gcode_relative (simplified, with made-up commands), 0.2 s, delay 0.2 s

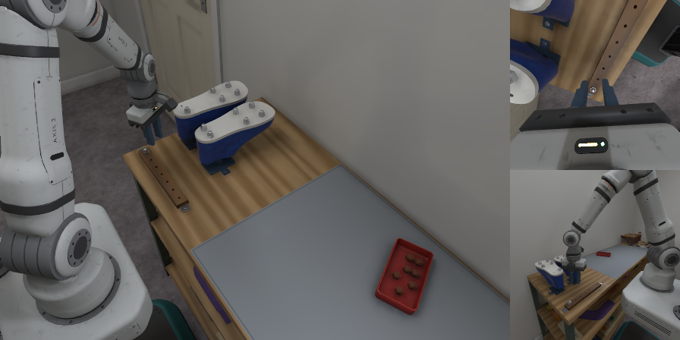R 371 308 114, 0 -1 -100, -86 -51 0, 27. Base. Camera 148 -484 810, 40 55 -73, 82 -57 2

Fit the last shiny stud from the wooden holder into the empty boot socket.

G91 G1 X-6.4 Y16.3 Z-20.3
